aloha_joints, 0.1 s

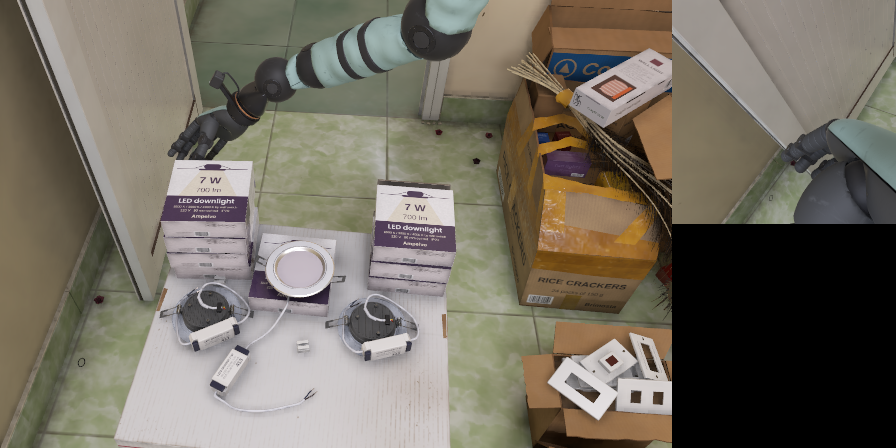R joints 46 7 54 -27 -21 75, 447 -218 622, 67 50 -54, 27 -85 -45, 96, tips 14 -13 123, 26 106 124, 5 106 125, -16 107 122, -40 102 103. Torso joints 280. Base. Camera 377 645 1426, -16 -62 -76, -97 23 2
[0.802, 0.129, 0.950, -0.477, -0.360, 1.312, 1.00, 0.014, -0.013, 0.123, 0.026, 0.106, 0.124, 0.005, 0.106, 0.125, -0.016, 0.107, 0.122, -0.040, 0.102, 0.103, 0.280, 0.000, 0.000, 0.000]

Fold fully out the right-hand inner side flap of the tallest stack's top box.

[0.811, 0.157, 0.912, -0.481, -0.354, 1.303, 1.00, 0.016, -0.012, 0.124, 0.026, 0.106, 0.125, 0.005, 0.106, 0.125, -0.017, 0.107, 0.122, -0.039, 0.102, 0.104, 0.280, 0.000, 0.000, 0.000]
